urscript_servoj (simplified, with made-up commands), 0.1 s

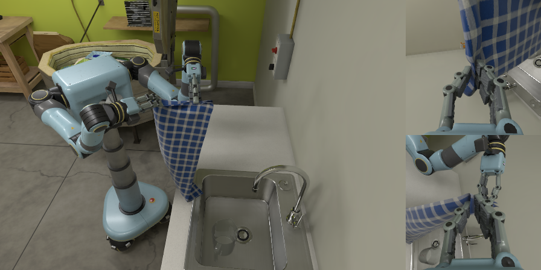R joints 82 -7 64 80 -103 87, 547 38 1475, -11 96 -27, 51 28 81, 3. L joints 75 6 97 39 -110 85, 608 161 1448, 72 -51 -48, -40 27 -88, 5. Torso joints 512. Camera 1243 -340 2031, -56 47 -68, 65 76 -1
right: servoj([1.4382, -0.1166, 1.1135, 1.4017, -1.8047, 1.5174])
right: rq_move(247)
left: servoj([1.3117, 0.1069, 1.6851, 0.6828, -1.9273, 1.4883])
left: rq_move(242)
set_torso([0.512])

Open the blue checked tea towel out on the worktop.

right: servoj([1.4711, -0.1287, 1.0788, 1.4149, -1.8016, 1.4970])
right: rq_move(255)
left: servoj([1.3168, 0.1344, 1.7308, 0.6906, -1.9278, 1.5256])
left: rq_move(244)
